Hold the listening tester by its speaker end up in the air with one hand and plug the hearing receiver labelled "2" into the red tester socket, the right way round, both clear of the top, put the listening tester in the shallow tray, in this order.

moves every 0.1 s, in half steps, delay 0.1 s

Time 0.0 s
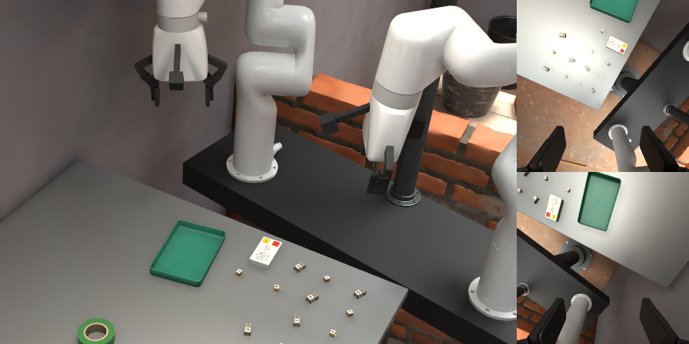C537 R481720600507599493400507501089e516675702 L564710538493600506500494600089e666671567

hold
L494504500
L483512501500502500491
L461526503498506499500
L444540506498512499482
L424552509496518499500
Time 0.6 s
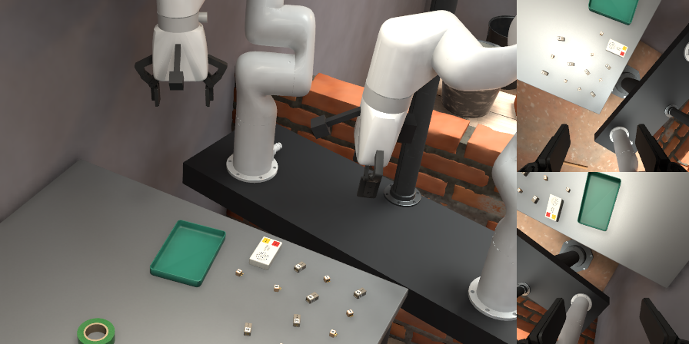C537 R481720600507599493400507501089e516675702 L558714538494600506504494600072e661670567

L416558510496522499490
L407562512496526499500
L407564510496528499489
L408564508496530501500
L407564510496530499489
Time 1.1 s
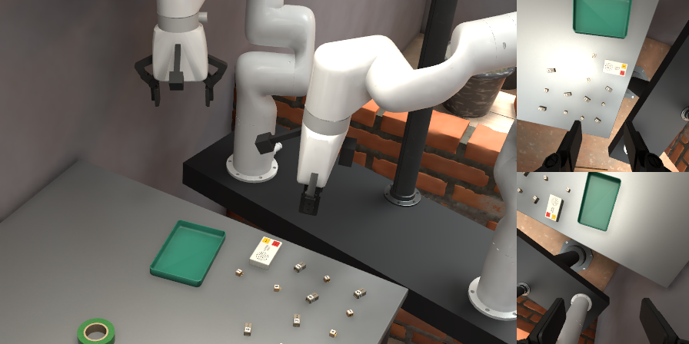C537 R481720600507599493400507501089e516675702 L538727540497600504523497597053e645669566

L405564511496530499500
L405566509494530498490
L412572509496528499500
L419578507496526499489
L438584504496522499500
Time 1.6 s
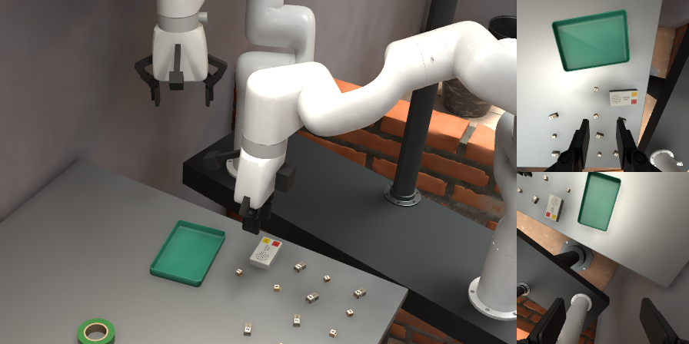C537 R481720600507599493400507501089e516675702 L516744543500600502546499589033e622673565

L464586502498516501500
L485574502499510502500
L497556497
L500532500
hold
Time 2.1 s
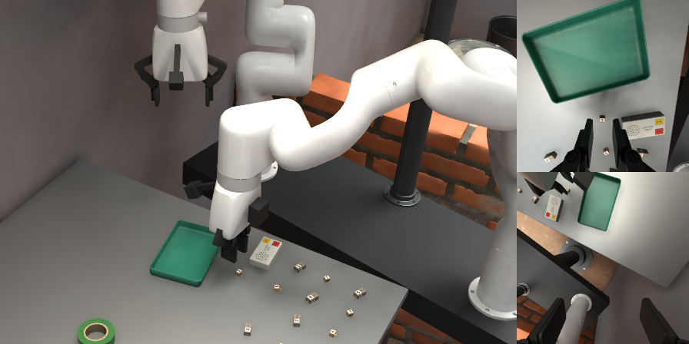C537 R481720600507599493400507501089e516675702 L509762543500600500555499583025e611679565

hold
hold
L500502500
L501512498
L501524498
L501536498
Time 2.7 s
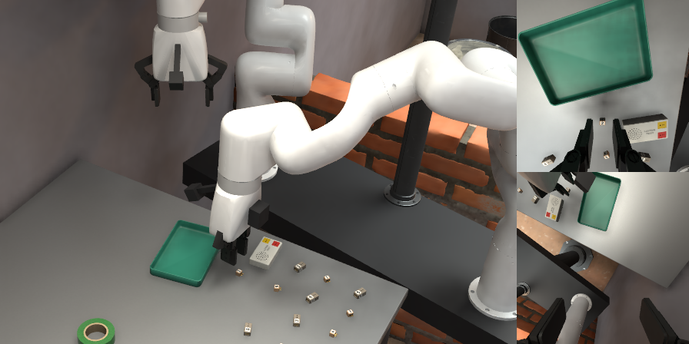C537 R481720600507599493400507501089e516675702 L509763543500600500555500583025e611679565

L500538500
L500532500
L500522500
hold
hold
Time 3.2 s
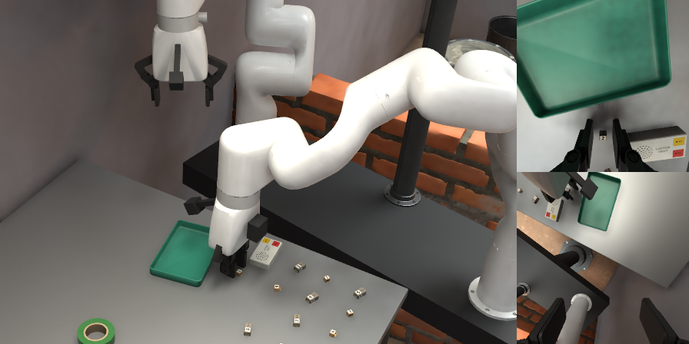C537 R481720600507599493400507501089e516675702 L509770543500600500555500583025e609680564

L498500499
L500500500500500500474
hold
L500500500
hold
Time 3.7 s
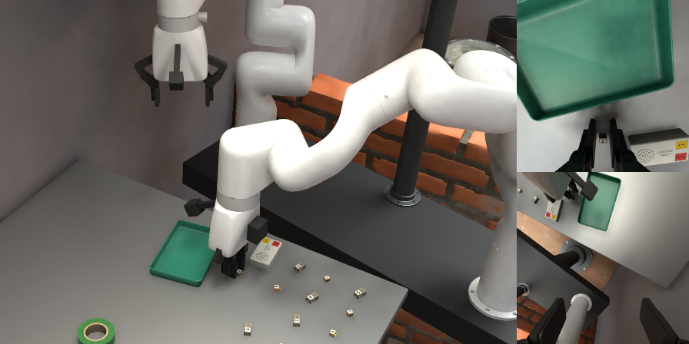C537 R481720600507599493400507501089e516675702 L509771543500600500555500583009e609680564

hold
hold
R507504490500492500500 L500486500
R518510476500480500500 L500468500499502502500
R534520458501462502500 L501440498502506507500
R543524446503446503500 L509424492505512512500
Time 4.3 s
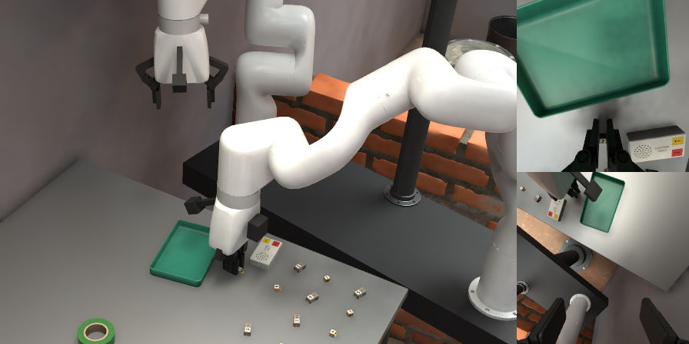C537 R483721598508599493400507495089e515674701 L509769543500600500556500583009e610679565

R550528438503432503500 L524418476510522524500
R548528437504422501500 L542420456514532536500
R544528442502418499500 L557432444514540544500
R542526444502418499490 L562444441513542548500
R541524448501418496500 L563454444510542551500
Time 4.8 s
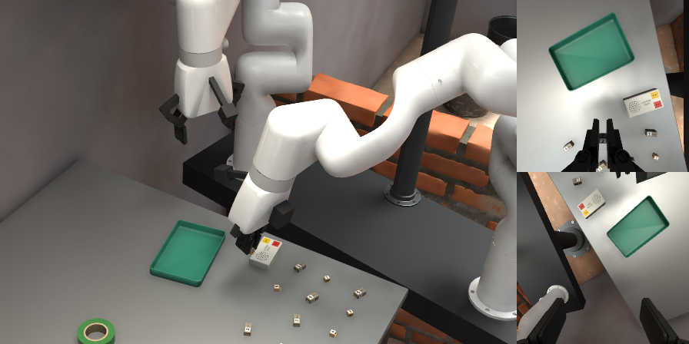C537 R493727584508600501419507442089e512670687 L516750536478597510571508570009e629671563

R541522448501418496482 L563452437507540554500
R538522451502418494500 L565454436504540556500
R538522451502420494489 L565452436500536554500e569498500
R537522453500420492500 L563454437498530548500
R540524451501418490500 L558458446499524539500
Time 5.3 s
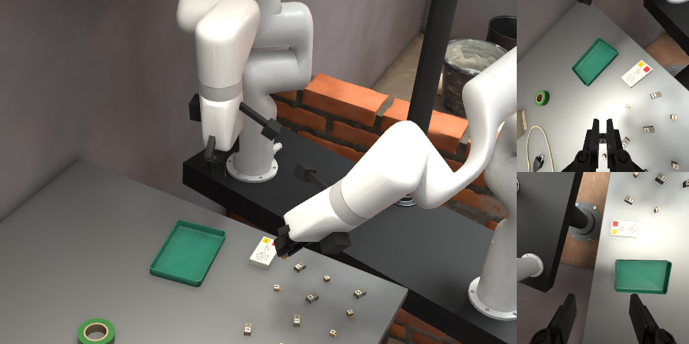C537 R503733571509599508476510403063e514669671 L531738521445579527580541545009e650669565

R537522453501420490500 L543468461498516527500
R538524449502420488500 L532478470499510516500
R543524448500420485500 L515488484498506508500
R539530445500420485500
R543538446501418484500 L501500498500500500500
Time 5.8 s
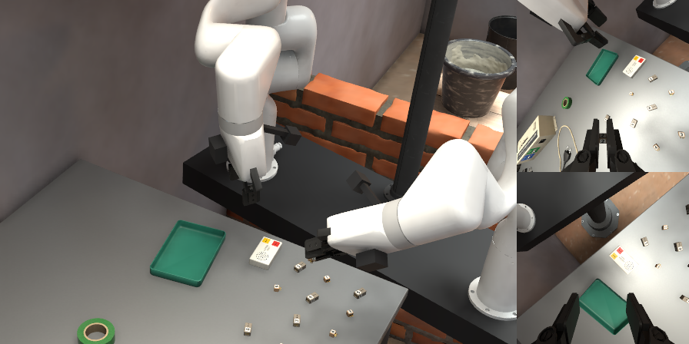C537 R513739559510598516544510411060e520671654 L541731512433566535574558534009e656669565

R542550450501420484500
R533566466501428484500e523524444
R524576484500440485500
R511568497500464492500
R503550503
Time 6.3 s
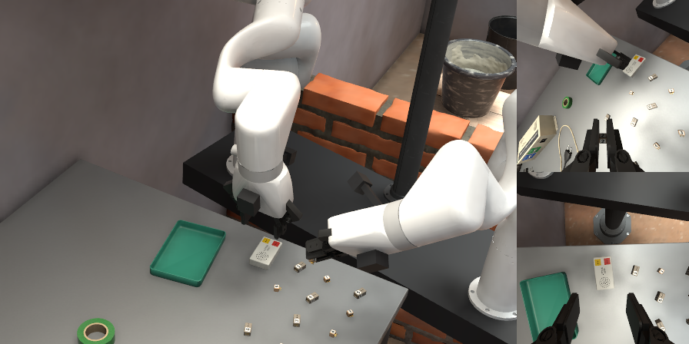C537 R522754549510597524591501458061e526677638 L541731512433566535574558534009e656669565

R501522502498498499500
hold
hold
hold
hold
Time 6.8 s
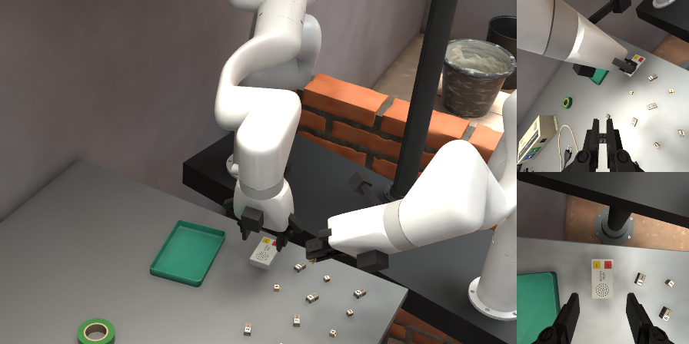C537 R522758549510597524592500461060e526677638 L541731512433566535574558534009e656669565

R499510502
R501522504
R502538509
R504542507
R503542509
R504536507
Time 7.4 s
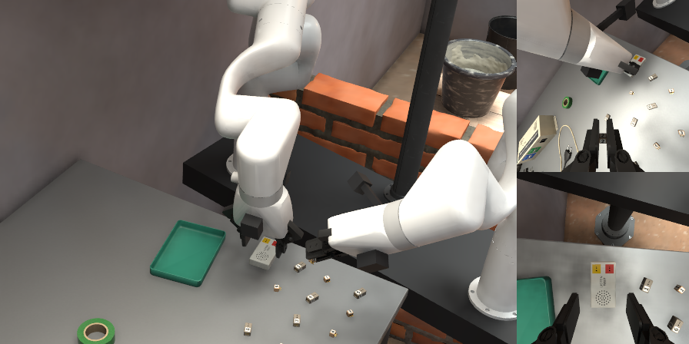C537 R523765551510596524592500461061e526677638 L541731512433566535574558534009e656669565

R504528507
R503518505
R501508502
hold
hold
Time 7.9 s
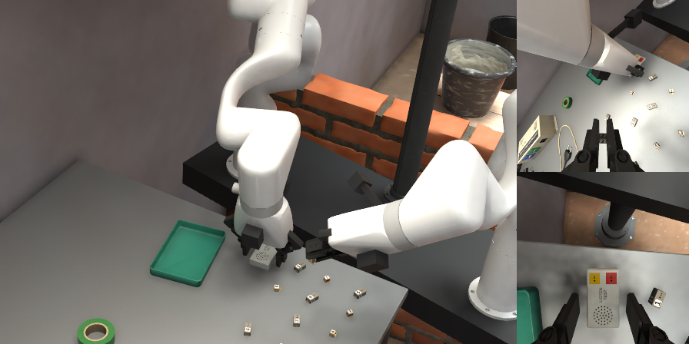C537 R523771552510597524592500461061e526677638 L541731512433566535574558534009e656669565

R500500500500500500460
R500500500500500500460
R500500500500500500460
R500500500500500500460
R500500500500500500490
